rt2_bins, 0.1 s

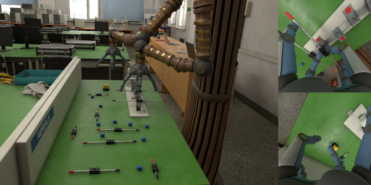R 604 -481 163, 0 0 -100, 0 100 0, 39, tips 0 -30 179, 145 0 157, 0 29 179, -145 0 159. L 365 48 138, 0 0 -100, 13 -99 0, 14, tips 0 16 176, 116 0 177, 2 -17 176, -116 0 177. Base. Camera 339 1572 624, 1 -95 -31, -100 -3 4

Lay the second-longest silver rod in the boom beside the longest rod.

0 128 128 128 128 128 128 204 128 128 128 128 128 128 128 128 128 128 128 128 129 128 127 128 128 139 255 128 128 128 128 128 128 128 128 128 128 128 128 128 128 128
